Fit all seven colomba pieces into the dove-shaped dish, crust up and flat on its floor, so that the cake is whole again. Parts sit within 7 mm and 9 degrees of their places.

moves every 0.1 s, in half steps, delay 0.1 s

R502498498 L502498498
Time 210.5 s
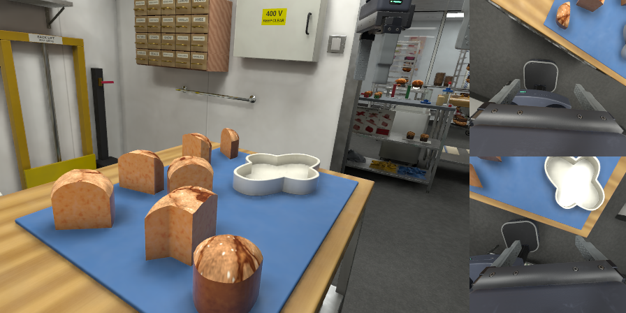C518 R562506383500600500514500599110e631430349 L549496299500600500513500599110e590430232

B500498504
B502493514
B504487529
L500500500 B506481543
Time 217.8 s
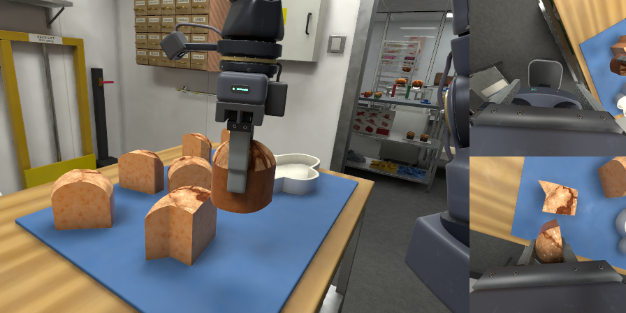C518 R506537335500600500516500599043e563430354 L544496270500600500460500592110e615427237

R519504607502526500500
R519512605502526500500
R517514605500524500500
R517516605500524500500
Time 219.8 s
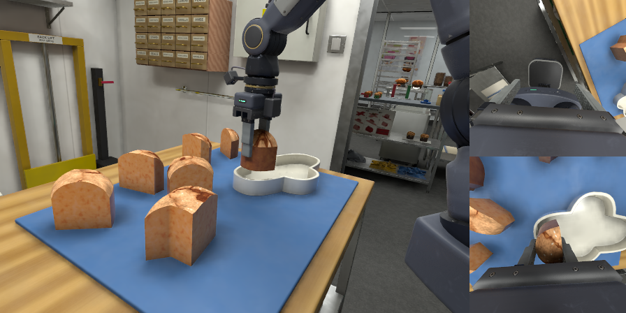C518 R516549400500600500563500578043e559435366 L544496270500600500460500592110e615427237

R502522498
R502530498
R500530496
R498528494
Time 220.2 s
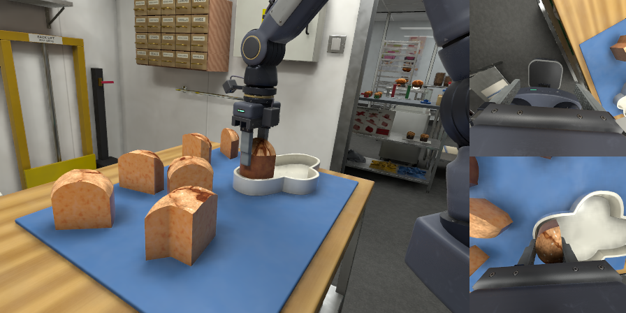C518 R515555400500600500563500578043e555437366 L544496270500600500460500592110e615427237

R495524492500502500500
R500520496
R502512498500500500516
hold
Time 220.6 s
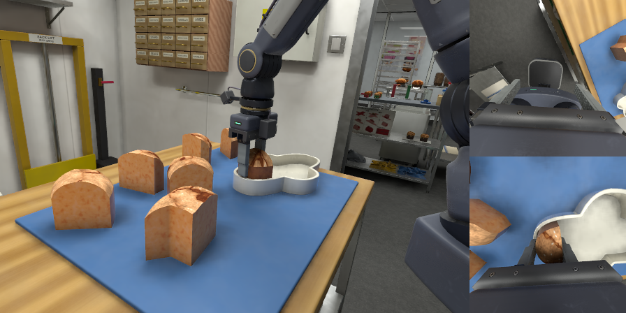C518 R514560399501600500564500577043e549439366 L544496270500600500460500592110e615427237

hold
hold
hold
R502498500
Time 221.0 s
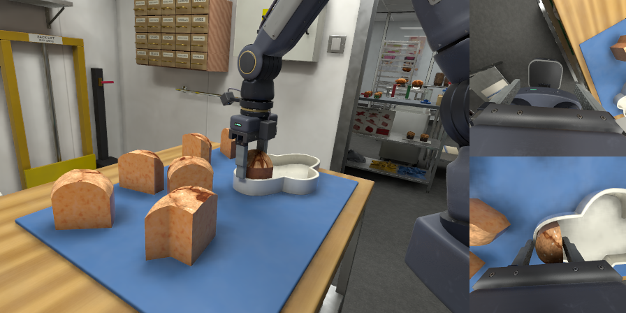C518 R514561399501600500564500577059e549440366 L544496270500600500460500592110e615427237

hold
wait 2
R502476498
R502448498500500500540
R500420498500494502540
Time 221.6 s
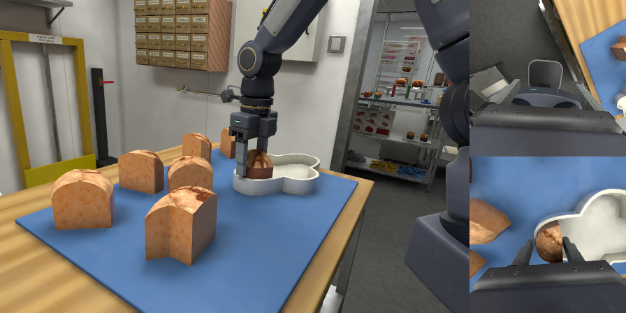C518 R514559399501600500564500577059e550439366 L544496270500600500460500592110e615427237

R496412496500484500540
R485432489500460500540
R473464484500436500531
R467484482500426500500
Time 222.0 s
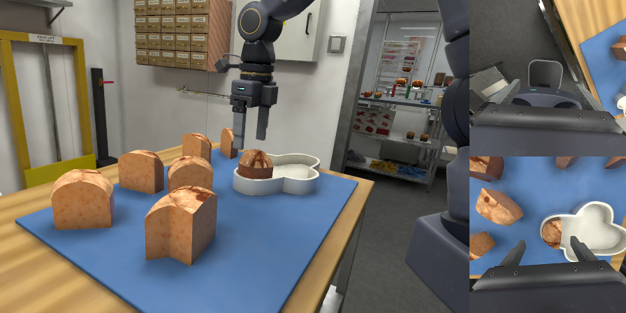C518 R512543397500600500546500589097e562433366 L544496270500600500460500592110e615427237

R469492480500424500500
R469494480500424502500
R471498482500424502500
R471500480500424500500e478508493
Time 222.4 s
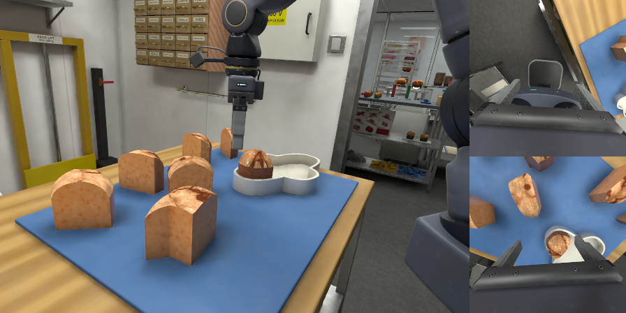C518 R504541393500600500490500600107e560434366 L544496270500600500460500592110e614428237

R469500480500424500500
R469500480500424502500
R471502482500426502500
R471502482500424500500
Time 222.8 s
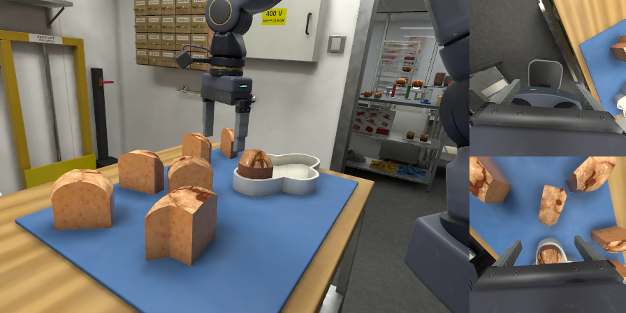C518 R497542389500600500438500579107e556436365 L544496270500600500460500592110e615428237

R469502480500422500500
R469504480500424500500
R469504482500424502500
R471506482500426502500
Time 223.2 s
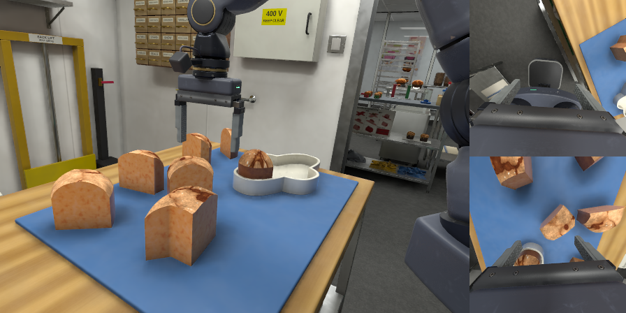C518 R490543385500600500405500532107e552438366 L544496270500600500460500592110e615428237

R473508482500432502500
R481512487500448500500
R487510491500466500500
R496506494500484500500
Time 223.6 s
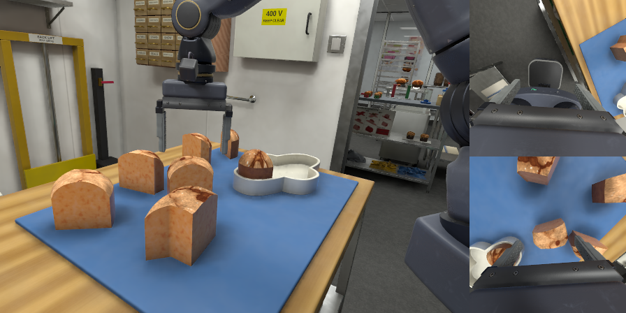C518 R484545382500600500401500487107e547441367 L544496270500600500460500592110e615428237

hold
hold
hold
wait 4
R502518498
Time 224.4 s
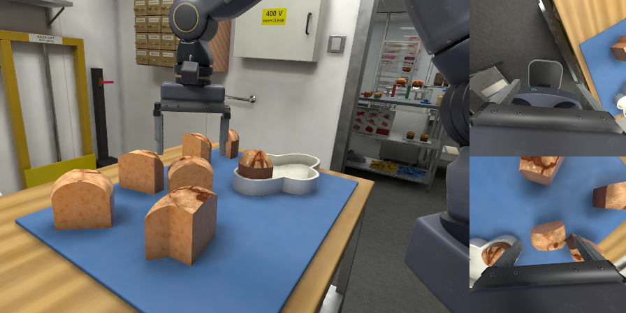C518 R484546382500600500401500483107e546442367 L544496270500600500460500592110e615428237

R502538498
R502546498
R502538500
R504532500
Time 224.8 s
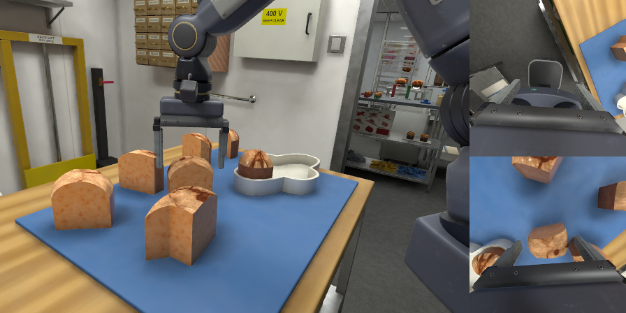C518 R484554381500600500401500483107e543444367 L544496270500600500460500592110e615428237

R504528500
R502524498
R502520498
hold
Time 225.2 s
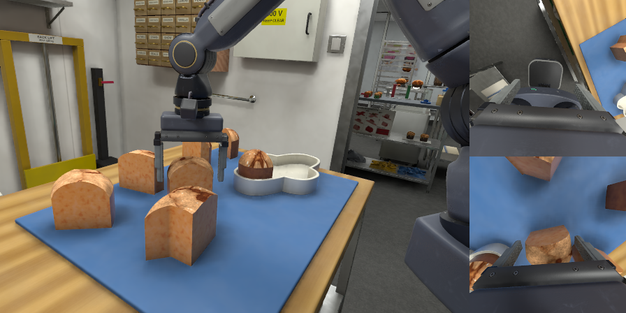C518 R484560381500600500401500483107e540447368 L544496270500600500460500592110e615428237

R502502500
hold
R502498500502500502479
hold
R502496500500500500500
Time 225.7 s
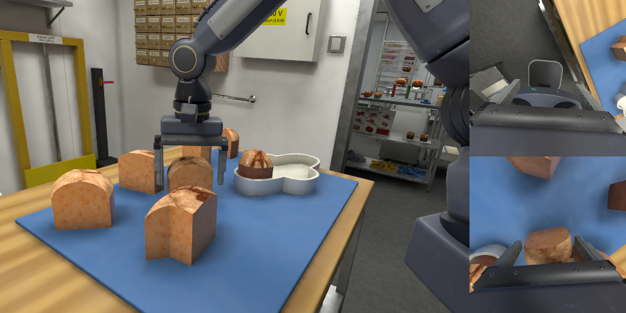C518 R484561382500600500401500483107e539448368 L544496270500600500460500592110e615428237

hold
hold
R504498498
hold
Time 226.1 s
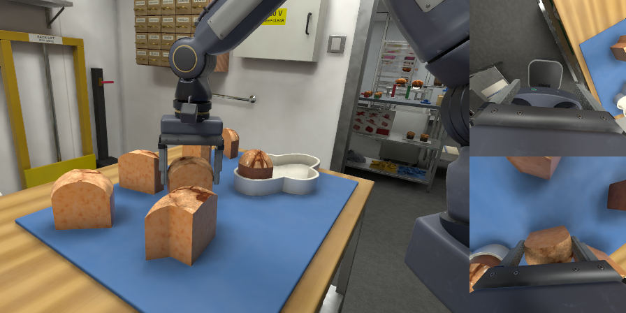C518 R484561382500600500401500483090e539448368 L544496270500600500460500592110e615428237

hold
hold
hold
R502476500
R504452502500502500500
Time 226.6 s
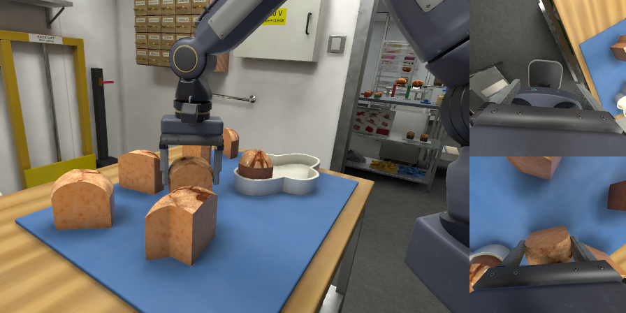C518 R484561382500600500401500483088e539448368 L544496270500600500460500592110e615428237

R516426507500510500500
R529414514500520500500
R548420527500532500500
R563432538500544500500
